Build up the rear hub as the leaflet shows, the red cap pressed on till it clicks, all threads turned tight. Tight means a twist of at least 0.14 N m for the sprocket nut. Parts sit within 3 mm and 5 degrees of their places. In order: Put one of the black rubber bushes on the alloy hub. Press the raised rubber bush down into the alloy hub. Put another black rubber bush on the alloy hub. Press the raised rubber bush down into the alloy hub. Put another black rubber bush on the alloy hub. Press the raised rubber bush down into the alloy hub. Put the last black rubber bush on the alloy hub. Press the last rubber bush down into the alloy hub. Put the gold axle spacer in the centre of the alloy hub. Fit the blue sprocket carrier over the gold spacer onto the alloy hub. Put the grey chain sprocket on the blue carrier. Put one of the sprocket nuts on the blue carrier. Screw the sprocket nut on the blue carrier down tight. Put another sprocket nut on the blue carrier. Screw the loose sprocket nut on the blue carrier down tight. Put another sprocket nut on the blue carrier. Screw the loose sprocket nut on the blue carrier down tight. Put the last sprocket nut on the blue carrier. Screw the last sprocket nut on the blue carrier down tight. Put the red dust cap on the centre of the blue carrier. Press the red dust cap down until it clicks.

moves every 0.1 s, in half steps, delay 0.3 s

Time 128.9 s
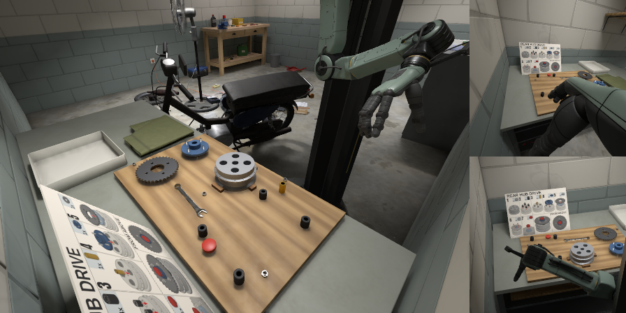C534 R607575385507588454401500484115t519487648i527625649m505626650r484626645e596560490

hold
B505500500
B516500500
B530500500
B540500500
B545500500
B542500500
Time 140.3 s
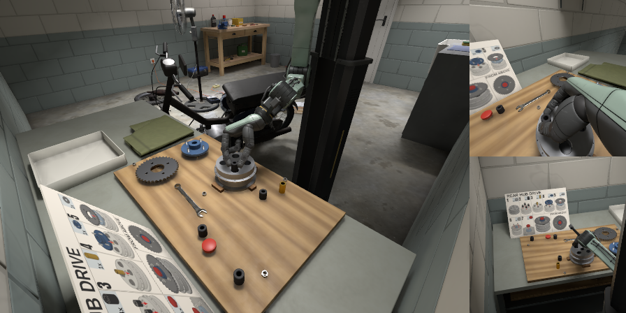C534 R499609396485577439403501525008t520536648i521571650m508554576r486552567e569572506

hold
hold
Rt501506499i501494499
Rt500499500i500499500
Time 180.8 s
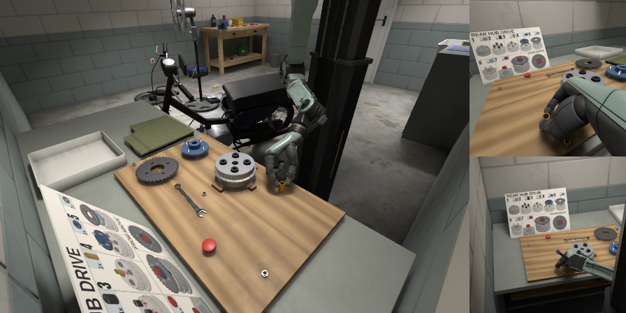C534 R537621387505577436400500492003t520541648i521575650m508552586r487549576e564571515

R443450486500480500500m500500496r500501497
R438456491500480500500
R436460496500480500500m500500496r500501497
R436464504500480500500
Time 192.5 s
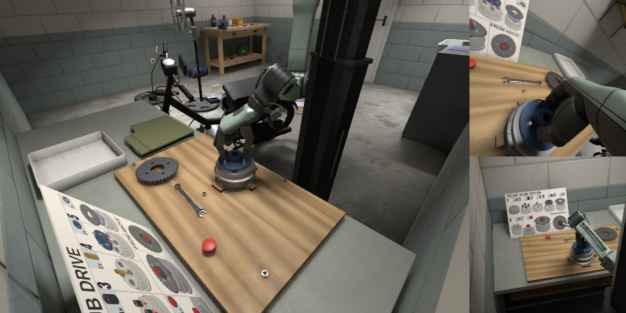C534 R499606404500600499400500503038t520526649i531583650m508583649r487552567e561573485

R500504500t502517497i499492498m500493498
Rt501500500i500500501m500499500
Rt500499500i500501500m500501500
hold
Rt500500499i500501500m500501500
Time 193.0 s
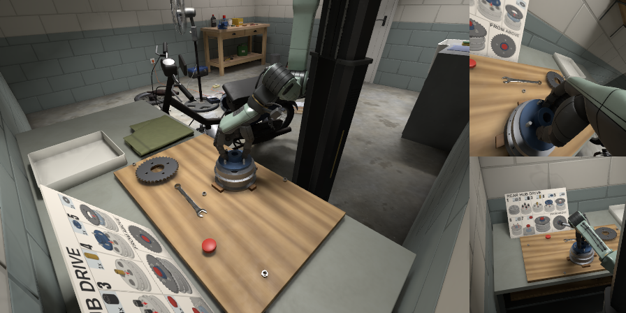C534 R499606404500600499400500503041t520524649i531584651m508584650r487552567e561573485

Ri500501500m500501500
Rt500496500i500506500m500505500r500500501
R500504500t500494500i499511499m500510499r500498505
R500504500t500490500i499515499m500513499r500498506
Rm500507500r500499506
Rt500492500i500503500r500499506
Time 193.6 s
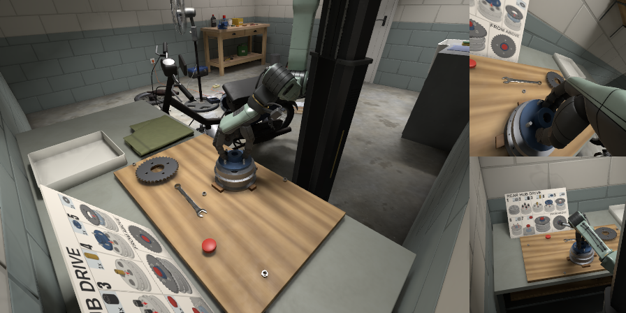C534 R499606404499600499400499503049t520521648i531589650m508589650r487552569e561573485

Ri500498501m500499501r500499506
R501488501t500500501i500498501r500498505
R499464501t500505500i500499500
R475454503500494500500t501515499i500495499m500496499r500500499
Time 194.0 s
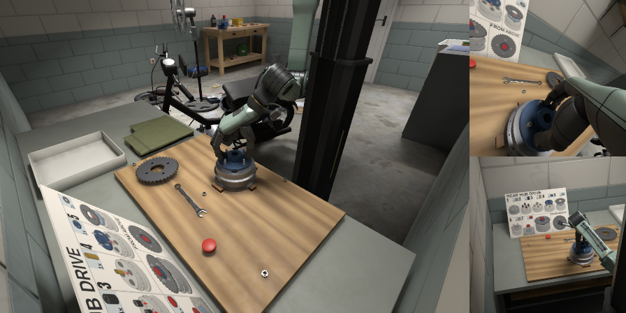C534 R499606404499600499400500503066t519512648i530598650m508597649r487549577e561573485

R438464508500484500500t501524497i500491499m500491498r500500496
R411484513501478499500t499500500i500499500m499500500r500500501
R398502514501476499500t499491501i500503501m500504501
R395514514500474500500r500500503
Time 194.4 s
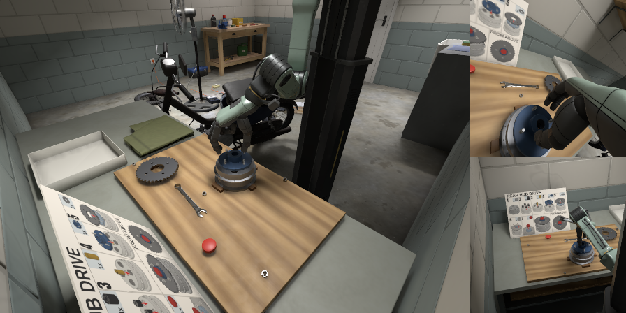C534 R493598405500600499400500497048t520525648i530592649m508592649r487549578e559573482

R398518514500474500500i500502500
R400524515500476500500
R398528514499476501500
R400532513499476501500
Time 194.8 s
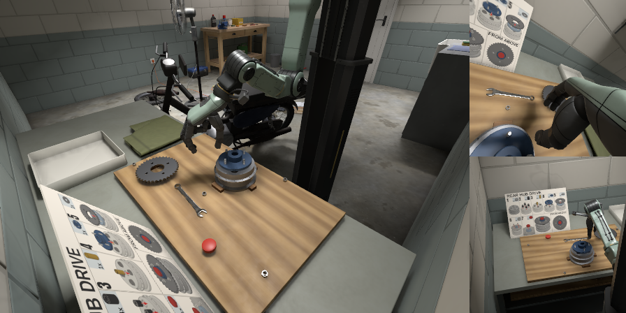C534 R471601408502600500402502478060t519517649i530595650m508596650r487548580e552572479

R402534513500476500500
R404540514500476500500
R408546513500476503500
R424550511500478503500
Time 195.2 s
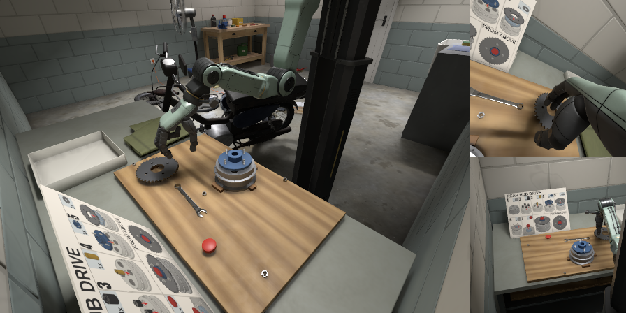C534 R449607411503600501408503460060t519517649i530595650m508596650r487548580e540569476

R448548507499482501500
R472536503499488501500
R490518501
hold
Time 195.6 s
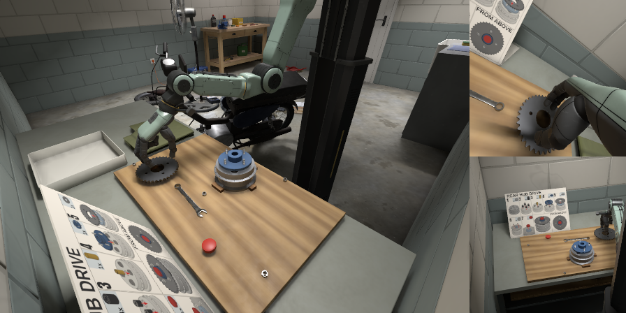C534 R432617413503600501416503446060t519517649i530595650m508596650r487548580e529565474

hold
hold
Rt500498500i500504500
Rt500484501i500520497m500511499r500500506
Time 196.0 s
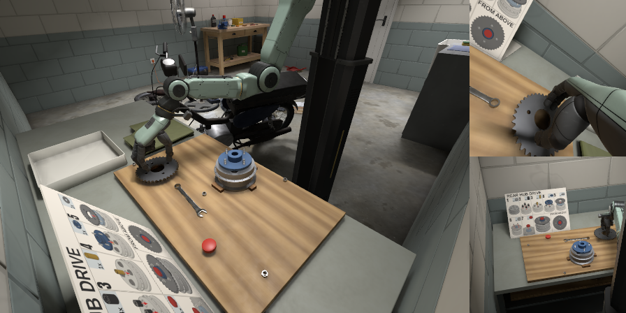C534 R431619414502600501417502444060t519517649i530595650m508596650r487548580e528565474

Rt500463495i499541489m499531494r498511531
Rt500450483i497549480m498543487r496554554
Rt499458480m497545480r497597538
Rt497475482i498519488m498528485r499596509
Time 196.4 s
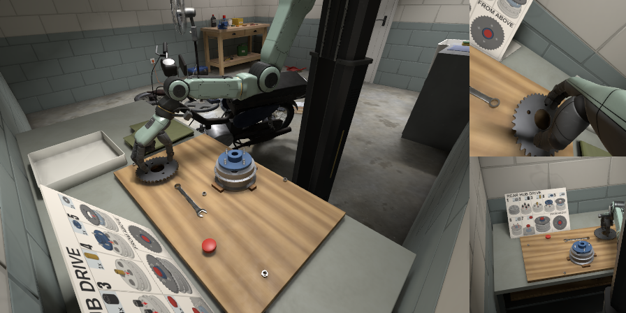C534 R431620413502600501417502444093t519500649i530616647m508608649r486549590e528565474

Rt501490491i499509493
Rt502496495m500507495
Rt502498497r500505497
Ri500501499
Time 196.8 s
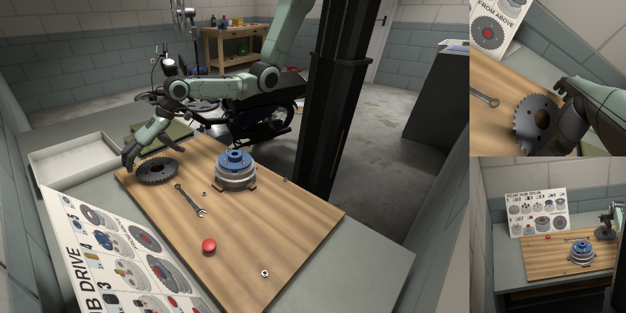C534 R431620413502600501417502444115t518458628i527652628m505652630r483651626e528565474

R500502500t500501500i500499501m500498502r500499501
R500518500t500505504i500495505m500495505r500495504
R500538500t500504503i500498502m500498501
R500542500t500501501m500499501r500499501
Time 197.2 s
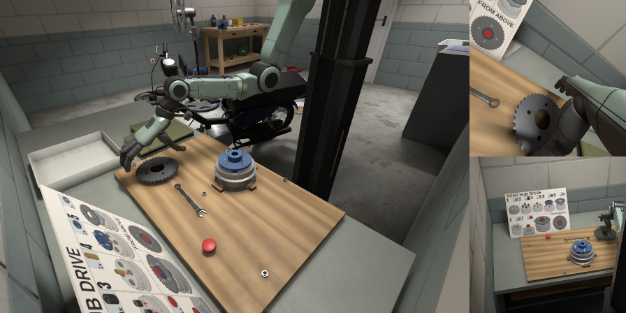C534 R431620413502600501417502444115t520456626i527655626m505656627r484656623e528565474

R500534500t500502501i500499501m500499501r500499501
R500520500t500506504i500495503m500496502
Rt500501500i500500501m500499501r500500501
Rt500502501i500499500m500499500r500500501
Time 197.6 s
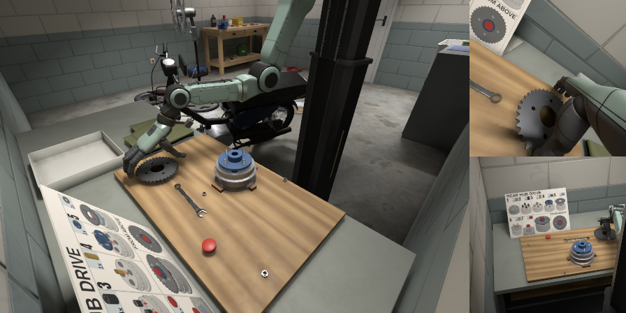C534 R431628413502600501417503444115t520460628i527652629m505653630r484652626e528565474

Rt500498499i500501500m500501500
Rt500499500i500499501m500499501r500498501
Rt500502504i500497503m500496504r500495504
Rt500505505i500496504r500494505
Rt500505505i500496504m500495504
Rt500504503i500496504m500495504r500495504
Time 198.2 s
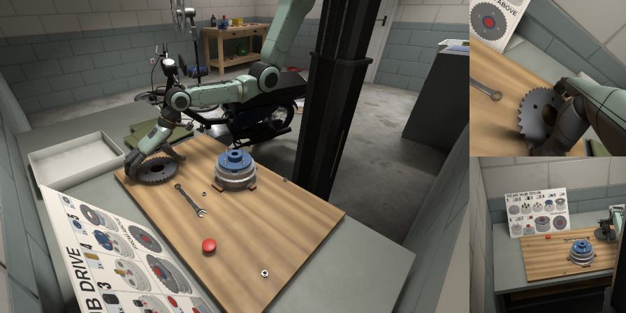C534 R431629413502600501417502444115t520462631i527649631m506649633r484650628e528565474

Ri500495504m500496504r500495504
Ri500494504m500496504r500495504
Rt500501501i500499501m500501500r500495504
Rt500501501r500495504
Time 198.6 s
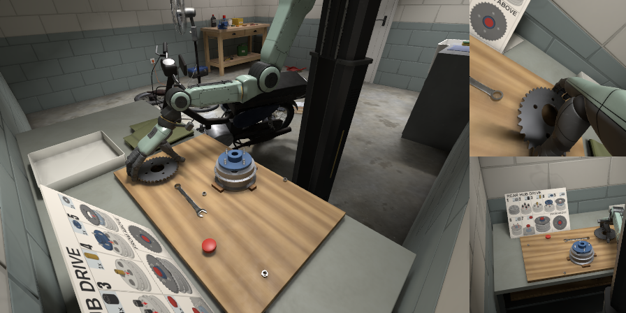C534 R431629413502600501417502444115t520468636i527644636m506644638r484643634e528565474

Rt500501501i500501499m500502498r500495504
Rt500502500r500495503
Rt500504502r500494503
Rt500505503r500497502
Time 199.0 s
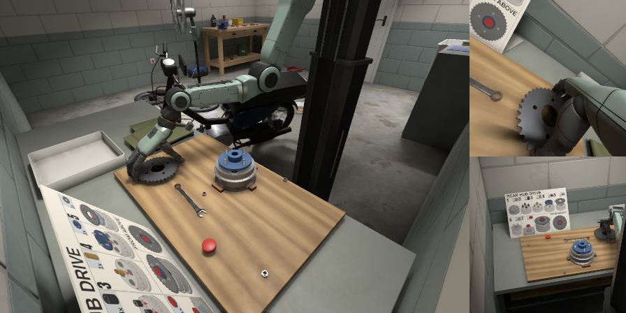C534 R431629413502600501417502444115t520470638i527644637m506644638r484637639e528565474

Rt500505503r500499500
Rr500501499
hold
Rt500509503i500493503m500496501r500504497
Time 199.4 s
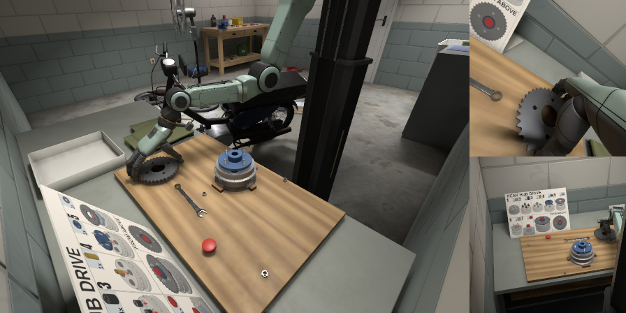C534 R431629413502600501417502444115t520475640i527644637m506644638r484634641e528565474

Rt501525507i500484506m500491503
Rt502541508i499477508m500487504
Rr500496501
Rt502540507i499477508m500489503r500494502
R499500499500500500500m500488503
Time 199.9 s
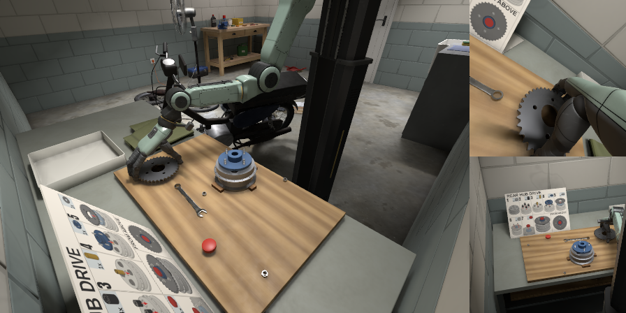C534 R431629414502600501417502444115t520480642i527641638m505641639r484638638e528565474

Ri499476508
R500498500
R501484499
R507464499
R525440494
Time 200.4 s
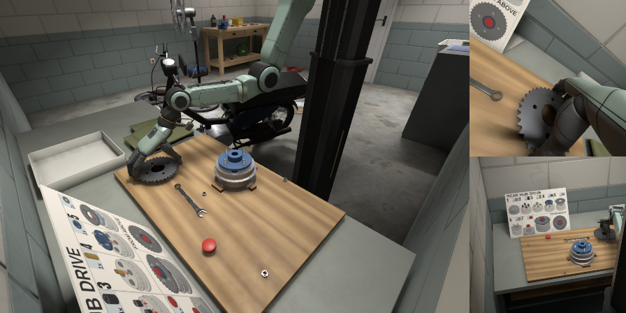C534 R431629413502600501417503444115t520481642i527641638m505641639r483635639e528565474

R552424493
R578426490
R591436489t500538506r501498501
R599448486
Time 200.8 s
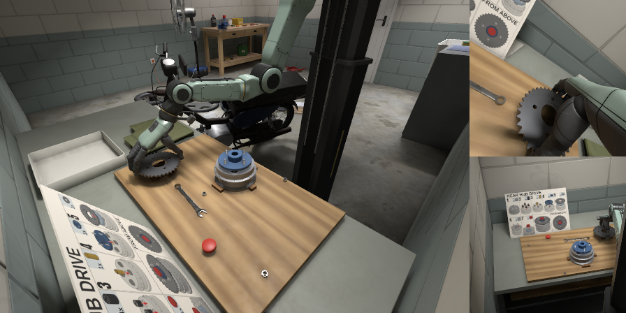C534 R437618412502600501417502444115t520481642i527641638m505641639r483635639e533567475

R602454486501500499500
R606462485
R607468486r501496501
R610472486
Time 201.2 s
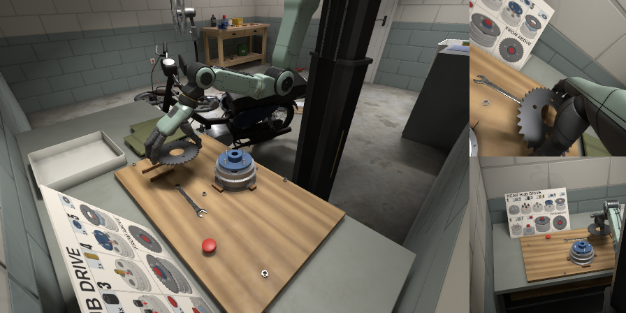C534 R457607410501600501417502444115t520481642i527641638m505641639r484635639e546571480

R609478485500502500500
R609486485
R606494487
R585508489
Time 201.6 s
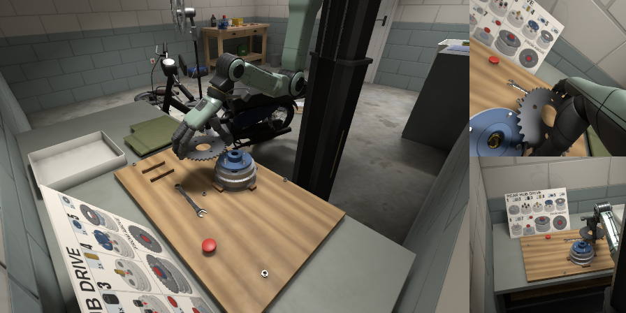C534 R481601407501600502416502445115t520481642i527641638m505641639r484635639e558573486

R559522492
R531518494
hold
hold
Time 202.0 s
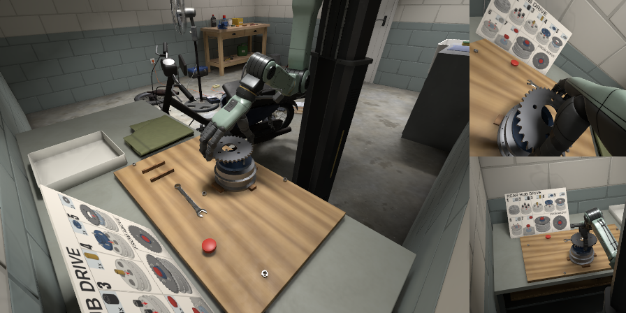C534 R500604404501600502416502445115t520481642i527641638m505641639r484635639e564573493

hold
R501504501
R500512503497498500500
R500516503t499537506m501488502r500497501
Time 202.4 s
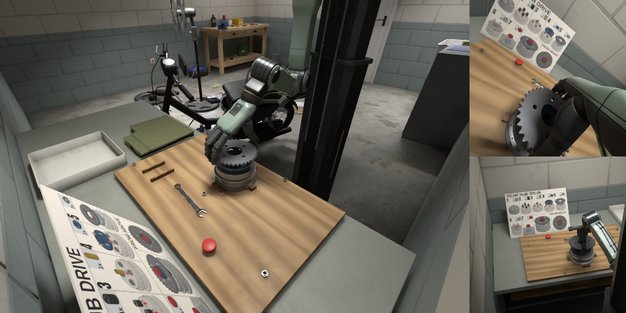C534 R501605404501600502416502445115t520481642i527641638m505641639r484635639e564573494

R500514500
R501518499
R500518500
R500510500
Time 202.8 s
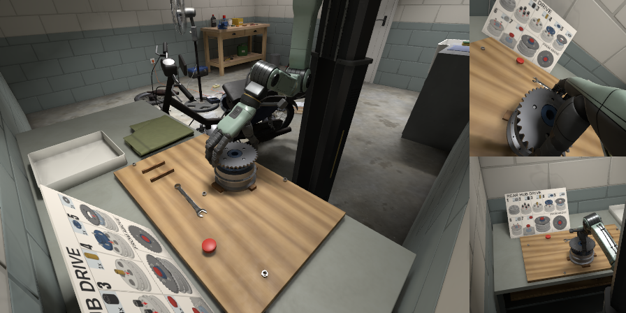C534 R501609404502600501417502444115t520481642i527641638m505641639r483635639e565573495

R500500500
hold
hold
R500504500t499519505i499488505m501494502r500499501
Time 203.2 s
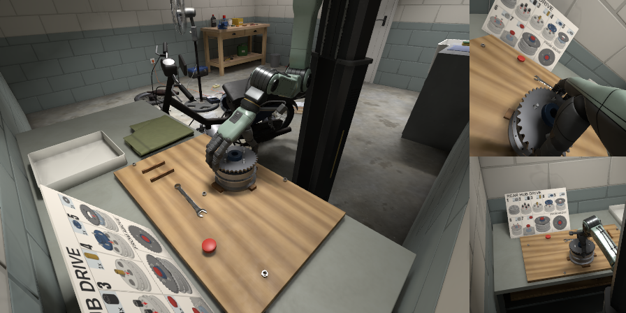C534 R501611404502600501417502445115t519481642i527641638m505641639r483635639e566573496

Rt499500500i500500501m500500501r500500501
Rt500499500i500501500m500501500r500501499
Rt499500500i500500499m500501499
Rt501500500i500500499m500501498r500501498
Rt504500499i500501498m500501498r500502499
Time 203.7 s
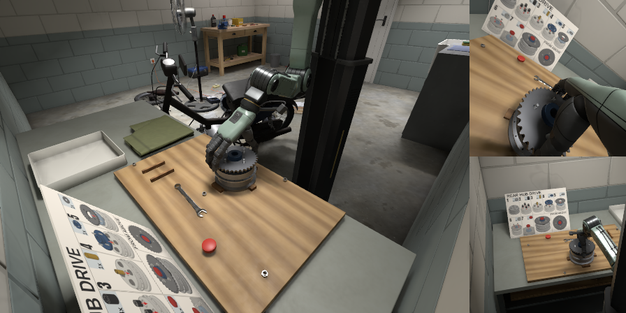C534 R501611404501600500417501445115t519478641i527643638m505642639r483635640e566573496

Rt499496498i500505496m500505496r500506496
Rt497488492i500510491m500509493r501510493
Rt497486489i500510491m500509492r501510493
Rt500489489i500505495m500506495r501510492
Rt501495494i500500501m500501499r500507494
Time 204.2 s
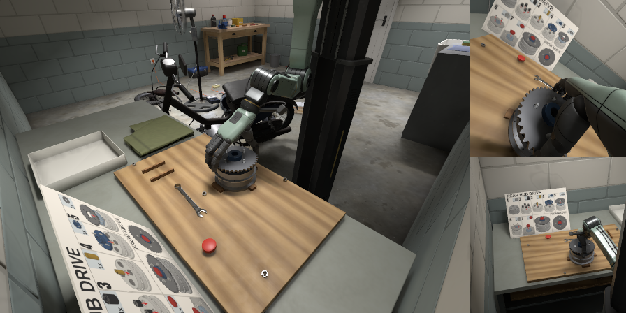C534 R501612404501600500417501444115t520475640i527646634m505645636r483639636e566573496

hold
R500490500i500498502
R500474500t501499500
R500466500
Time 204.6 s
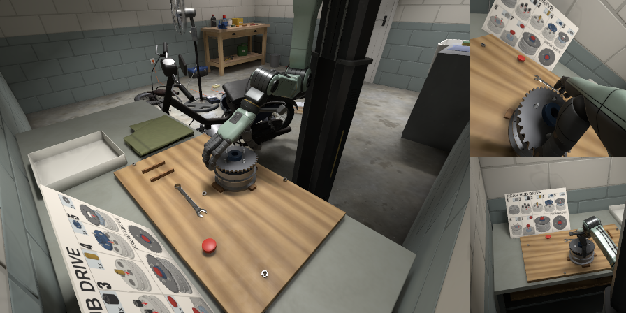C534 R501612404501600500417501444115t518462629i527653629m505652630r484651627e566573496

R500466500
R500476500
hold
hold
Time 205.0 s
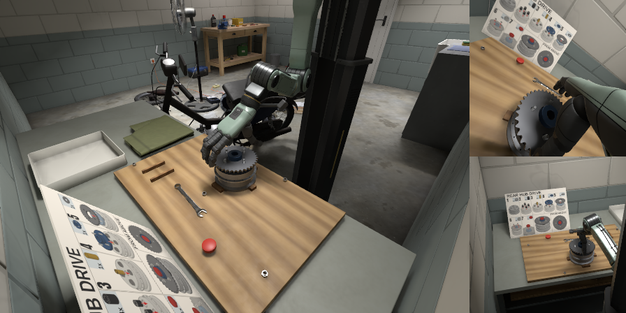C534 R501607404501600500417501445115t519461629i527651630m505652630r484652626e565573495

hold
R500498500t500501500i499499501m500499501
Rt500505506i497494507m500482506r500490505
Rt503513512i495484514m500434500r499452510
Rt501520515i494478516m501412478r501409485
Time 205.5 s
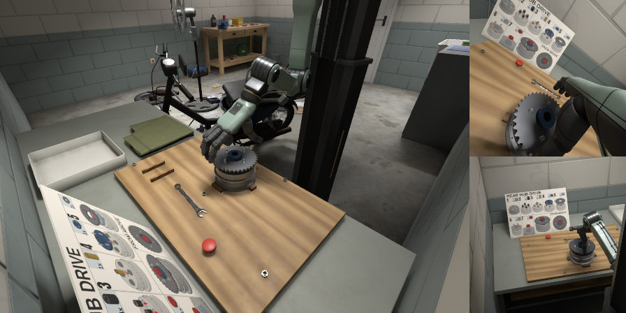C534 R501604404501600501417501444115t519461629i527651630m505651630r484652626e565573494

Rt502520512i495479511m502427459r502413458
Rt502514507m502464460r502448450
Rt501507503i499495502m501489478
Rt498503501i500499501m501497491r501497488
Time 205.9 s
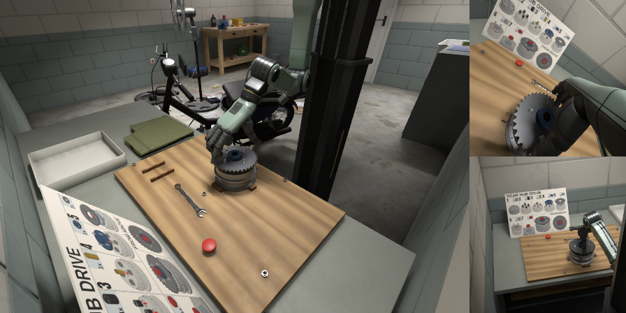C534 R501604404501600501417501444109t521476642i522634645m507574623r485579627e565573494

Rr501499493
hold
Rm500500499
R499496499500494500500t500508501i500497501
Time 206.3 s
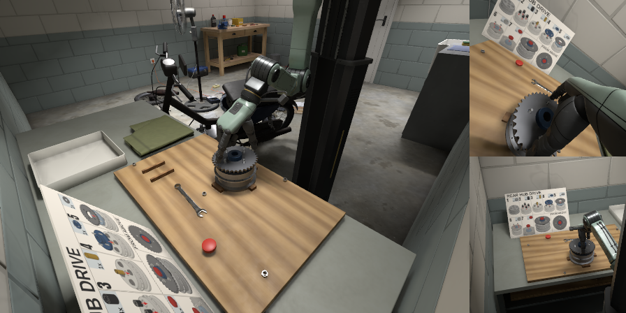C534 R501604404501600500417501444084t521487647i520626648m508553591r486549584e565573494

R496490496500484500500t500511501i500494501
R490486493501476501500t499513501i499491502
R484488490500468500500t499512500i499490500
R482490487500464500500t500511500i500490500
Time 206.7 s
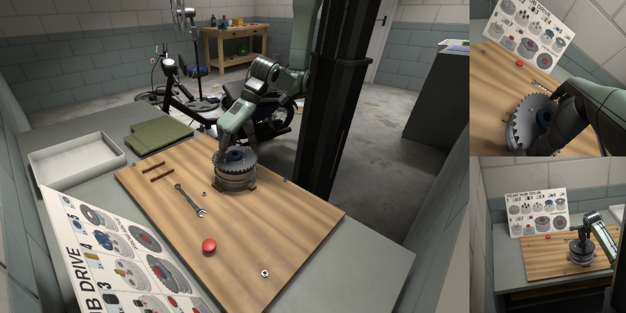C534 R501604404501600501419501441078t520491648i520624649m508553590r487548580e564573494

R479492484500462500500t500510499i500490500
R477496483500462500500t500510494i500490500
R476498484499464499500t501512485i500489494
R476500484497464500500t502511482i501489488
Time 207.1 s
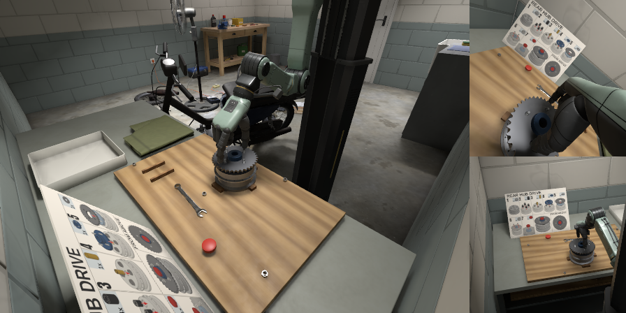C534 R497601401501600501436501423056t520507649i519610650m508553590r487548580e561573490

R476502482499464501500t501505488i502490484
R476504482500464500500t501505493i502492486
R473504482500462500500t501507497i502491492
R473508482500462500500t501510498i502491497
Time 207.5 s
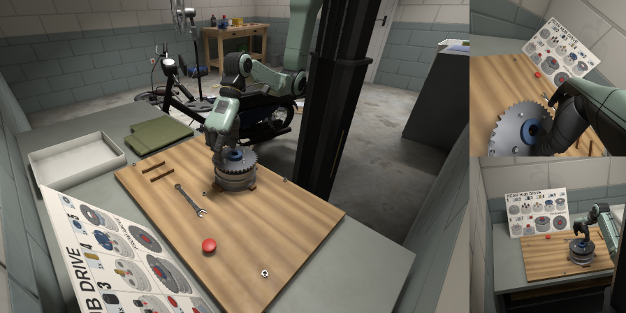C534 R492601398500600501460501408033t521521633i520595641m508553590r487548580e555572484

R473510482500464500500t500508499i501494499
R473512482499464499500t500505500i501495500
R475516480499464499500t500501500i500495500
R472520480499464501500
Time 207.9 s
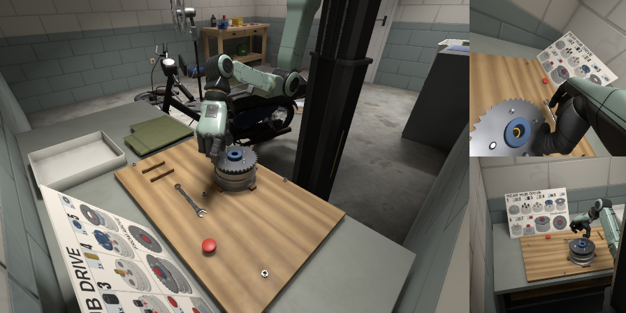C534 R486602393500600501488501401019t522530629i523583631m508553590r487548580e545570477

R472524480499464501500t500501500
R473530479500464500500t500503500i500499500
R475536480500464500500t501503499i501495498m500500499r500500499
R476544484500464500500t500499500i500499500m500499500
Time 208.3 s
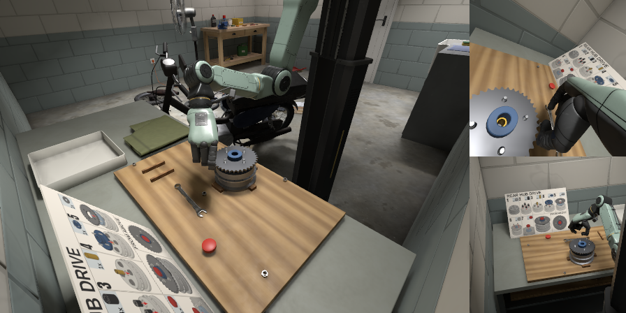C534 R480607389500600500516500401014t522532629i523578631m508553590r487548580e534566470

R479552487500468500500t500501500i500499500m500499500
R483556489499472501500t500500501i500502501m500500501
R492556492499480501500r500500501
R497546497500488500500
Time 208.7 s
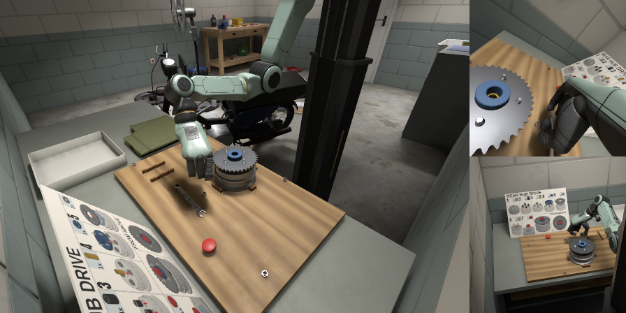C534 R475616385500600501542500409011t523534628i524576630m508552589r487548579e523559462

R500524500
hold
hold
R500500500
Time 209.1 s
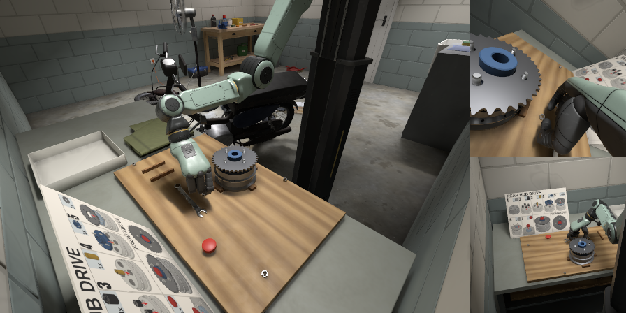C534 R473626384501600500554500416011t523535629i524577631m508552590r487548580e519556458

hold
R501506499
R506520494
R508530494
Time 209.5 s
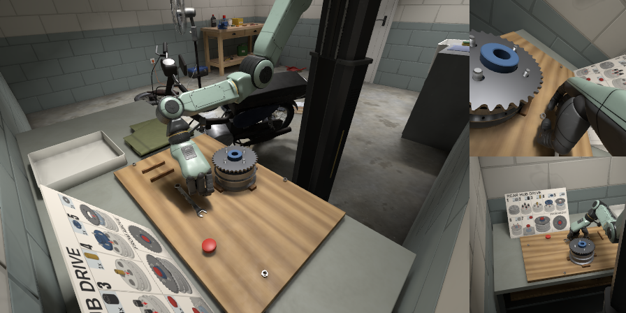C534 R473627384500600500554500416011t523535629i524577631m508552590r487548580e519556458

R507530496
R501522499
R500512500
Rt499500500i499501501
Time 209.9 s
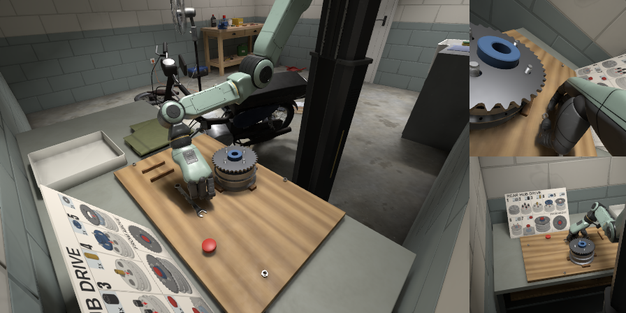C534 R474631383500600500554500416011t523535629i524577631m508552590r487548580e518555457

Ri499502501
Ri499502502
Rt500502501i500500502
Rt500504501i500497502
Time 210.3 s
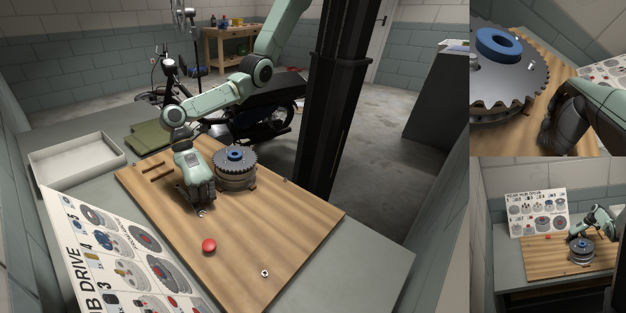C534 R474632382500600500554500416010t522535628i524576629m508552590r487548580e518555457

hold
Rt500503500i500496501
Rt500502500i500496501
hold
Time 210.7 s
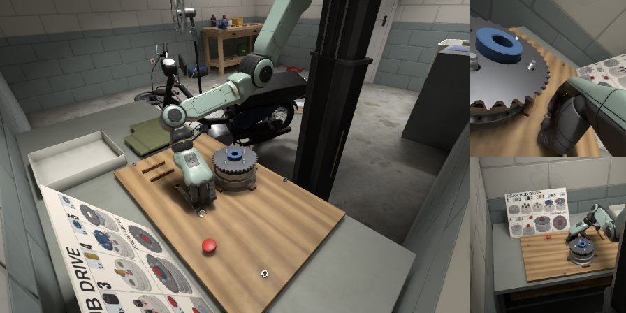C534 R474632382500600500554500416008t522537628i524576629m508552590r487548580e518555457

Rt500502500i500497501
Rt500503500i500497501
Ri500497501
Rt500499500i500501501
